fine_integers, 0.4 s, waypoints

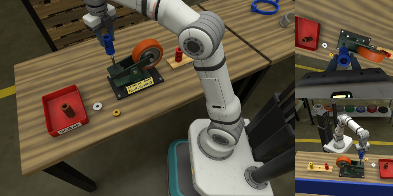R 520 -273 288, -1 0 -100, -66 -75 1, 38. Base. Camera 320 321 741, 6 -57 -82, -100 -3 -6
52033,-27309,28776,29304,-11124,-90,3765,0,0,0

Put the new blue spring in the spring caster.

52024,-27317,24991,29302,-11142,-73,2844,23,0,-2
